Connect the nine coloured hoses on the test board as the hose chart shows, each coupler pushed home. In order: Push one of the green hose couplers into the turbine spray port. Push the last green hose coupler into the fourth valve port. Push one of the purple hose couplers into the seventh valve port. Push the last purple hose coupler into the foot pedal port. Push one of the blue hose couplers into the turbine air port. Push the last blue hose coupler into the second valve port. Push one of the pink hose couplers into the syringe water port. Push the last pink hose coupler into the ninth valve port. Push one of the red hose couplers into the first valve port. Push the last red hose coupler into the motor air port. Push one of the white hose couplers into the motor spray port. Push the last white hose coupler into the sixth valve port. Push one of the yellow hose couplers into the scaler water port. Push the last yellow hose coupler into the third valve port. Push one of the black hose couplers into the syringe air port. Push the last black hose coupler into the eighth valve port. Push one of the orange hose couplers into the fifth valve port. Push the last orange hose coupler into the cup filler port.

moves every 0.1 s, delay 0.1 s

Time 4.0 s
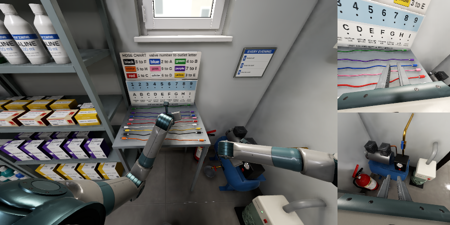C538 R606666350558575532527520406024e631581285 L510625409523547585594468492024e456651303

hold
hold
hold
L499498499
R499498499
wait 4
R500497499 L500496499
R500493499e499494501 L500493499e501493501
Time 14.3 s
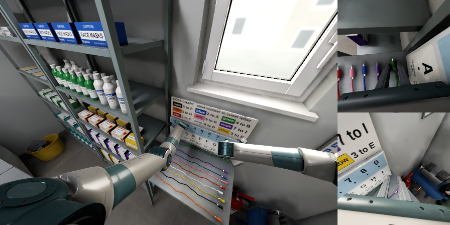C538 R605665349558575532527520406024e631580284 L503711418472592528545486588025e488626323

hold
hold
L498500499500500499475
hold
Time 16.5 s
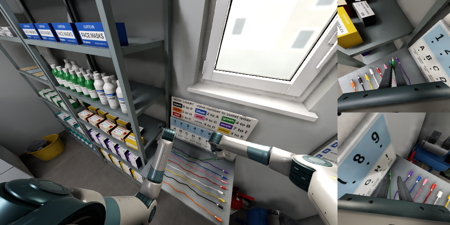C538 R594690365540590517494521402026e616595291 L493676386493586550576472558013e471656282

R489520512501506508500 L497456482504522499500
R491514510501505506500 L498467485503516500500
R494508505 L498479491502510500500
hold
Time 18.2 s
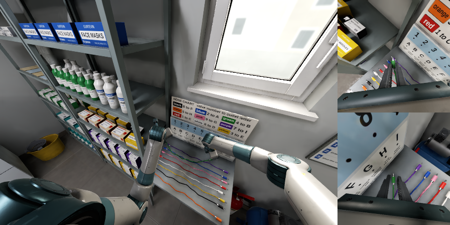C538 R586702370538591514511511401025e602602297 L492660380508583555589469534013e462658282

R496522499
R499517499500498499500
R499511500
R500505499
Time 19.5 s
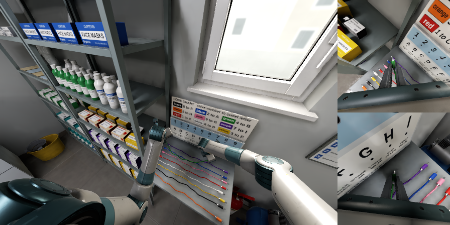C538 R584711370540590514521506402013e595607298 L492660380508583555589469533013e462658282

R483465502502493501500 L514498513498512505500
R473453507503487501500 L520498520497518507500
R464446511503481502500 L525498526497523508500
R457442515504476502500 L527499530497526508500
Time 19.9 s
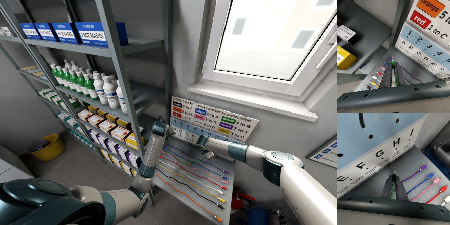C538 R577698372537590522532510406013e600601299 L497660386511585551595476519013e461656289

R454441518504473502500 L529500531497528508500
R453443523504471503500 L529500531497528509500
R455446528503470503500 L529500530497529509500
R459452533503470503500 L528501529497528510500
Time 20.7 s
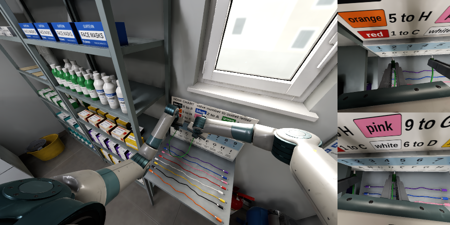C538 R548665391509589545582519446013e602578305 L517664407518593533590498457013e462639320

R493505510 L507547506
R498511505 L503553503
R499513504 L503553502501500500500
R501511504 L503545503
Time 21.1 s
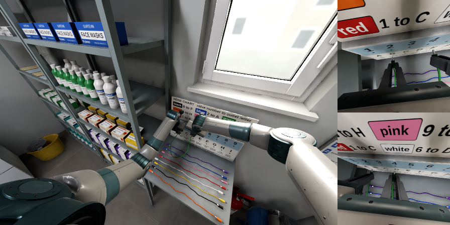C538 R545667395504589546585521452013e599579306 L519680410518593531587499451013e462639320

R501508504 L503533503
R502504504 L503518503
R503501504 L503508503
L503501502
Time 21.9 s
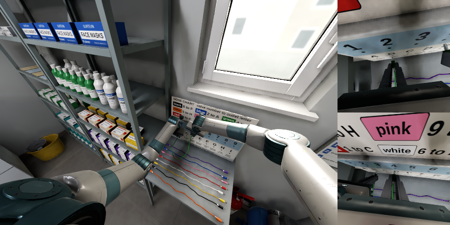C538 R546670398504588546585521452013e597581307 L521692412518593532587500451013e463640319

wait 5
R501499497 L501498498
hold
hold
hold
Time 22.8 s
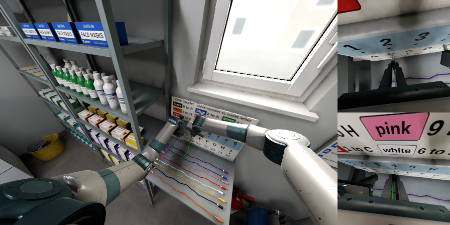C538 R546670398504588546585521452013e597581307 L521692412518593532587500451013e463640318

hold
R500498500 L500499500
R502498502500499500500 L501499501
R503498503 L503498503
R504498504 L503498504
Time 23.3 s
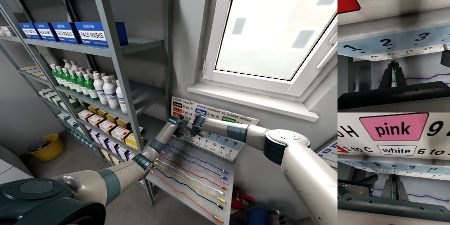C538 R547670399504588546585521452013e597581307 L521692412518593532587500451013e464640319

R504499504 L504498505
R503499505 L503499505
R503499505 L503498505
R504499505 L503498506
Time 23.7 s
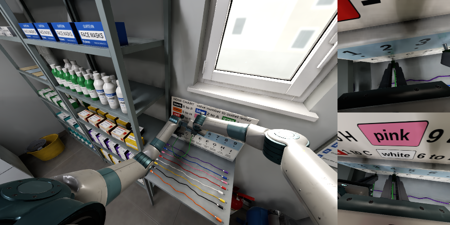C538 R548670401504589546586521453013e596581307 L522692414518593532587500451013e465638320

R505499505 L504499506
R505499506 L504499507
R506499507 L505499508
R506499507 L505499509
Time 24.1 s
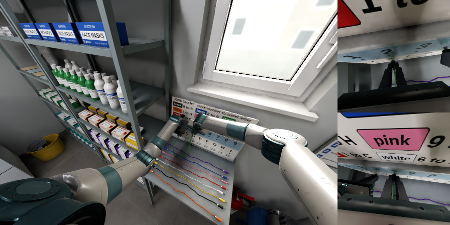C538 R549669403503589546586521453013e596581308 L523692416518593531587500451013e467636323

R506500508 L505499509
L504499507
hold
L504499507502499499500
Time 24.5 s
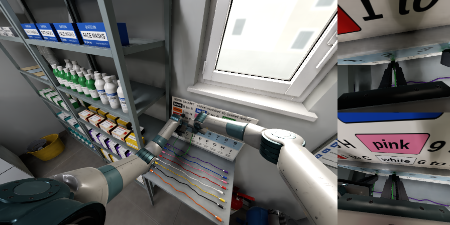C538 R550670405503589546586521453013e595582309 L524692418517594530587500451013e468634325

hold
hold
R501500499 L501499501
R499499495 L499499496
R499499494 L498499495
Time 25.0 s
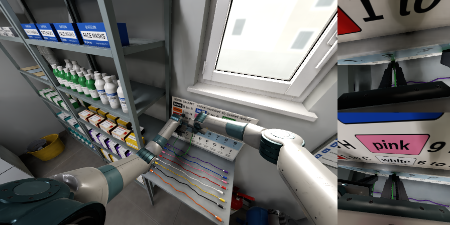C538 R550670405503589546586521453013e595582309 L524692418517594530587500451013e468634325

hold
hold
hold
R500497497500500500500 B500500500
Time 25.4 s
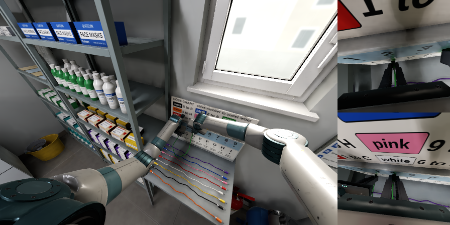C538 R549669403504588547586521453013e596581307 L523692416518593532588500452013e466637321

hold
hold
hold
R500498497501500500514 L499498496500500500514
R500498497501500500506 L499498496500500500506
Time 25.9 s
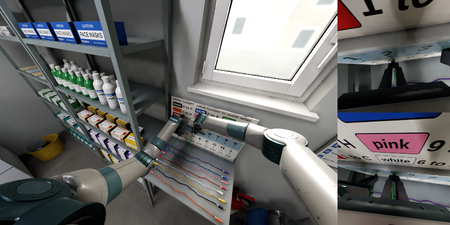C538 R549669403503588547586521453013e596581307 L523692416518593532588500452013e466637321

R500498497
L500499499
L500499500
R500499497499500500500 L499494497
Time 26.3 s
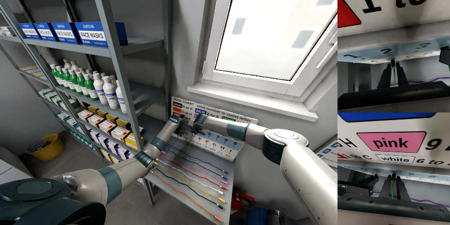C538 R549669403503588547586522454019e596581307 L523692416518593533588500452019e466637321

R499497494499501500500 L496486492
R498492491 L492473485
R498487490 L489460479
R499484489 L487451476
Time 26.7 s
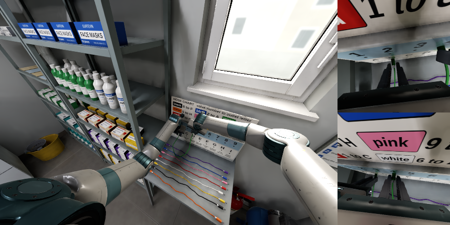C538 R548668401504588547586521453019e596580307 L522688413518593532588500452019e464639319

R500484489 L486448474
R508487483500504500500 L484454478499496499500
R519491476499509501504 L482463482499491498505
R535497464500516502500 L480478490498483496500
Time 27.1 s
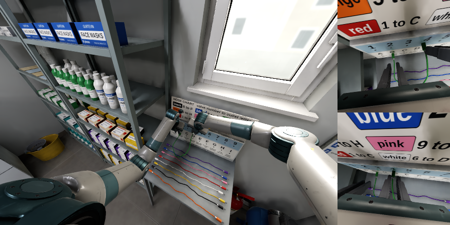C538 R549663398505588547585521452019e601577306 L517671405518593533588499453019e460641318

R548501453500522503500 L480490496498477494500
R557505445500527503500 L479499500498473493500
R561506443500529503500 L478502501499471492500
R562507442500529503500 L476503502499471492500
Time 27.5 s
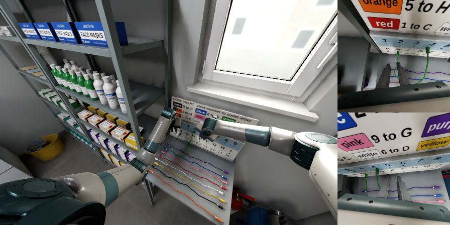C538 R564663383513589545570524433023e615577298 L510666403516592536597492476024e460643314

R562507442500529503500 L476503503500470492500
R562507441500529503500 L475504503500470492500
R561508441500530503504 L476505503499470492500
R558510443499530503500 L477507503499471493500
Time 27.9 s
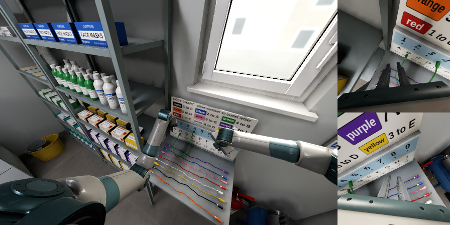C538 R586666363524589539541527413023e631580285 L501667405512591540598482512024e463646309

R553514448498530502500 L479511502499471495500
R539525460495530501500 L484522501499470499500
R525537475493529500500 L489535500498470504505
R511548488490529498500 L495547499497470508500
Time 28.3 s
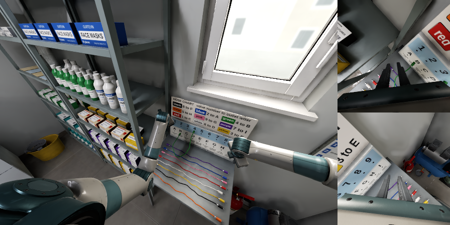C538 R605671346533591526506526404027e641584272 L494671406503591541585476546024e467648306

R502554495488529498503 L498554499496470511496
R497554499487528498500 L500555499496472511500
R495550499489526498497 L500551497496474511500
R496539498492520498500 L501539497497480509500
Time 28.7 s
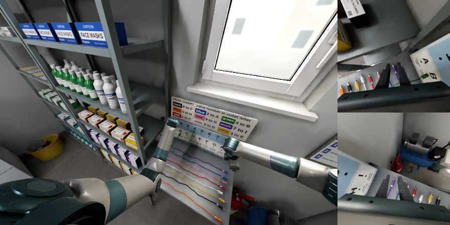C538 R608690343539592500472512405030e629596280 L493690406479592533565487575025e477645305

R496527498495513498500 L501527496498487506500
R498514498 L500515497
R499506499 L499507498500498501500
R499502499500500500500
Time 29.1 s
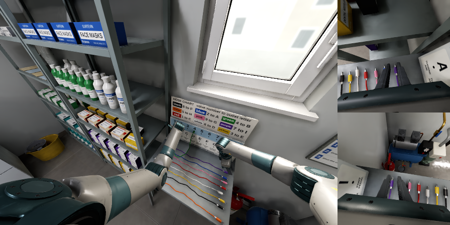C538 R607702342540590484454505412025e617603285 L493702405466591525550495587025e483640309

hold
hold
hold
hold
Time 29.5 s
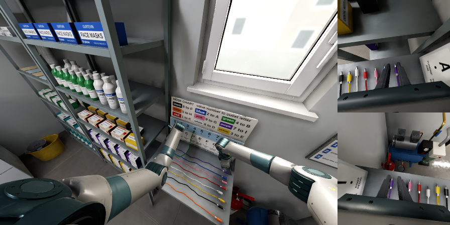C538 R607702342539590484453505412025e617604286 L493702405465590525549495587025e483640309

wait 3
R499498500
L498499499
hold
R499499499
hold
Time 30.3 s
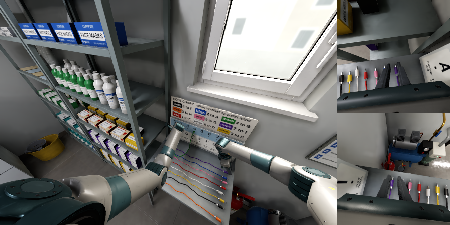C538 R607702342540590484454505412025e617604286 L493702405465590525549495587025e483640309

hold
R497502501 L503502498
R494506503500501500500 L507506497
R490512507 L512512496500499500500
R488515509 L513515495
R489516508501501500500 L512517496
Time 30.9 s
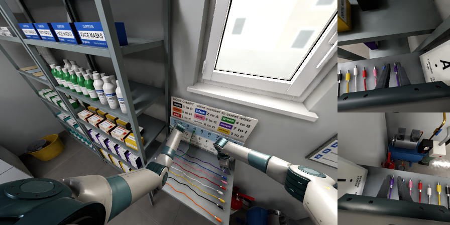C538 R605705344539590484453505412025e614605287 L495705405465590525549495587025e484640309

R493515504 L508515497500500499500
R497513501 L503512498
R499509500 L501508498
R499504500 L500504499
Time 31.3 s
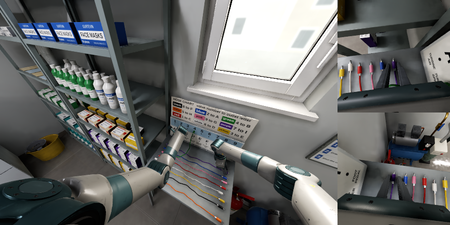C538 R602711346539591484452505413025e608608289 L498711403465591524548495587025e486638310

hold
hold
hold
hold
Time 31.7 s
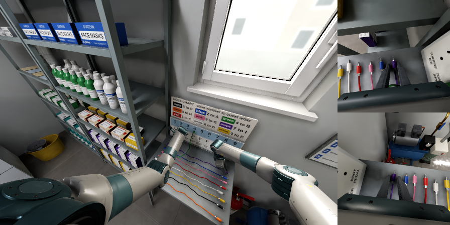C538 R602711346539591484452505412025e607609290 L498712404465591524548495587025e486638311

R499501500500500500475 L499501499500500500475
hold
hold
R501500500
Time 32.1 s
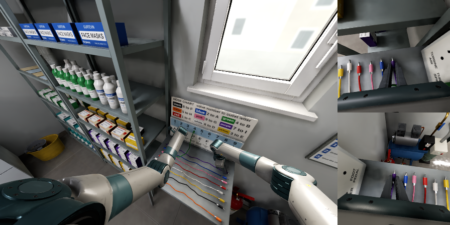C538 R602712347539590483452505412012e607609290 L498712404465591524548495587013e486638311

hold
hold
R500496499503500501500 L499496499501500497500
R499491497506499503500 L498491497501501493500
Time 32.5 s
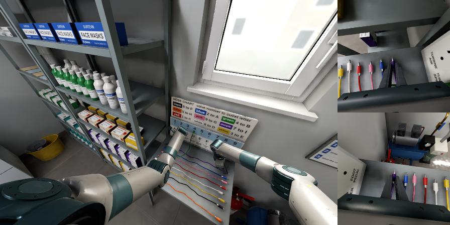C538 R602712346539591484452505412012e607609290 L498712404465591524548495587013e486638311

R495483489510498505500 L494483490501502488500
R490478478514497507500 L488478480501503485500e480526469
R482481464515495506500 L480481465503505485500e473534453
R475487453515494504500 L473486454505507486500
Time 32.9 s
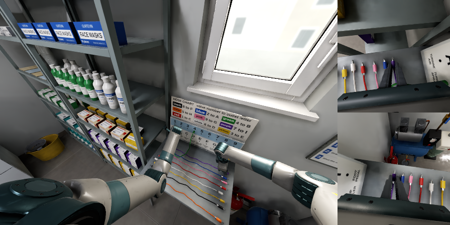C538 R600706342534594497454514412012e619606282 L496706399480594526549487586013e482644302

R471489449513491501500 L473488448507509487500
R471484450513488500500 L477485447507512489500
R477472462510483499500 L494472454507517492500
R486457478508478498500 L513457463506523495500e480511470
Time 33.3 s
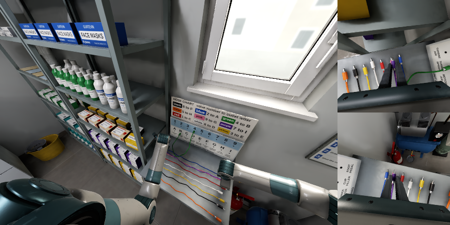C538 R591701325531593518465529411012e632607269 L488701382498593536556471578014e471657280

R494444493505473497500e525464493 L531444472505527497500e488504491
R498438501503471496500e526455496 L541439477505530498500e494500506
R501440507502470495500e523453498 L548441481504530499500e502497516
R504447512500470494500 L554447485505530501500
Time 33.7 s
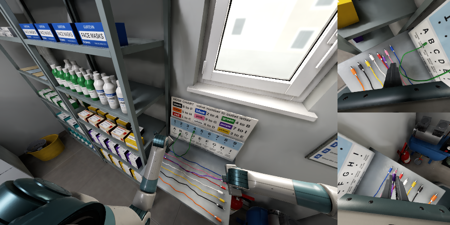C538 R589682323526590534496536407012e642596264 L499682372514590540577464553000e466660272

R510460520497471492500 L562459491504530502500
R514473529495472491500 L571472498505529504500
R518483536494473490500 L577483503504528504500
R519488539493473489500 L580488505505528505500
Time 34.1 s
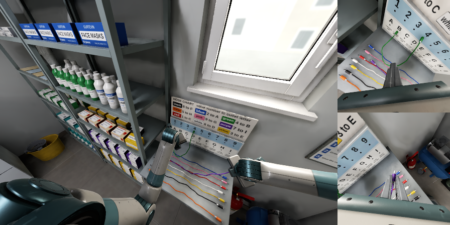C538 R592669331521589539533531411012e647581264 L522669370525589539591465520000e470657281

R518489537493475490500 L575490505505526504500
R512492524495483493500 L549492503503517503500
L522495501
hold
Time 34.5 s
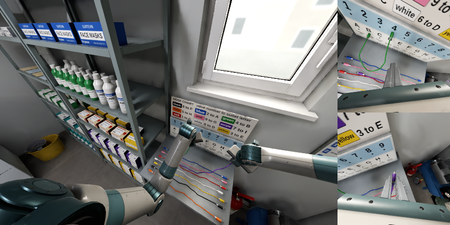C538 R598666342520590538558520421012e646572268 L544666371530589535595470494000e479651290

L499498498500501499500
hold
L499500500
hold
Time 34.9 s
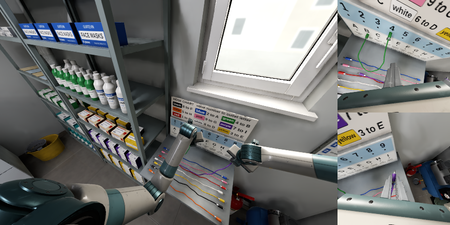C538 R598665342521590538559520422012e646571269 L545665371531589535595470493000e480651291

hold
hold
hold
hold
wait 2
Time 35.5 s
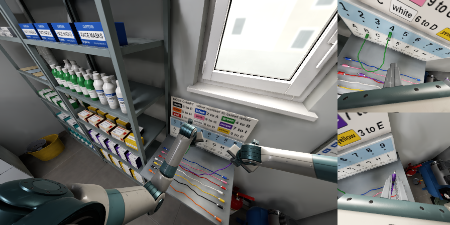C538 R598666342520590538559520422012e646571269 L545666372531589534595470493000e480651291

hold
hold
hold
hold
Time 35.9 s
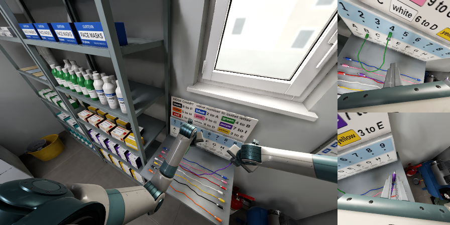C538 R598666342520590538559520422012e646571269 L545666372531589534595470493000e479651291

hold
hold
L490503496500496501500
L480507493500491502514
L463515487501483505508e485512481
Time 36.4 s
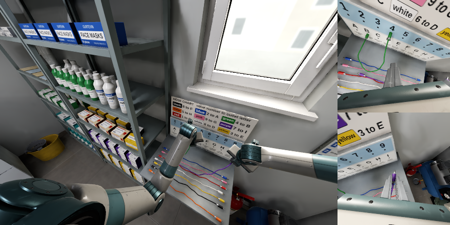C538 R598666342520590538559520422012e646571269 L544666371530589535595470494000e479651291

L450521482501476507508e480515474
L440526480501471508500
L438528482501469509500
L444532491500468508500
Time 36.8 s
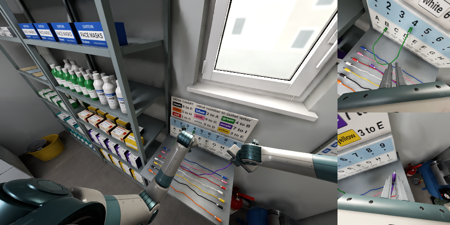C538 R598666342520590538559520422012e646571269 L529673366514590541595477518012e473656282

L452536501499468508500e500502488
L459539512498467507500e504498504
L464541518497468507500e507495516
L467539520497469506500e508493523
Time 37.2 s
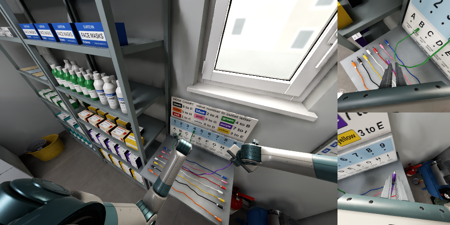C538 R598666342521590538559520422012e646571269 L511685366489591541583486554012e472658276

L471536519497472505500e509491524
L478528513498479504500
L486519508499487502500
L493510503
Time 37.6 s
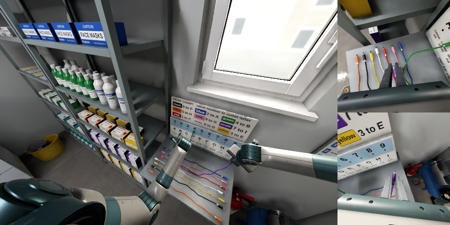C538 R598666342520590538559520422012e646571269 L501699372470591530560493580012e475655282

L497505501
hold
L499501499500500500500
hold
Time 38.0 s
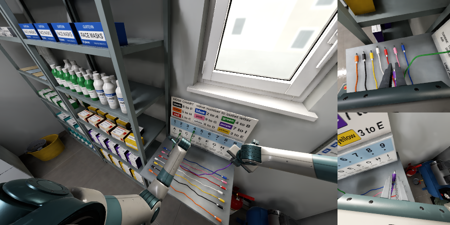C538 R598666342520590538559520422012e646571269 L500702373468590528556494583012e475655283

hold
hold
L497504502
L496510504500501500500
